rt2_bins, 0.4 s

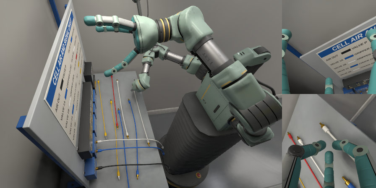R 454 -385 924, 4 -66 -75, -8 75 -66, 15, tips 0 -15 147, 13 8 147, -13 8 146. L 655 40 1535, 98 0 -17, 0 -100 0, 142, tips 0 82 147, 71 -41 147, -71 -41 147. Base. Camera 639 403 1732, -19 -65 -74, -98 20 8

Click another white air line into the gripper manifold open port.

0 129 115 117 123 125 122 228 128 128 128 128 128 128 128 128 128 128 128 128 128 128 128 0 128 128 128 128 128 128 128 128 128 128 128 128
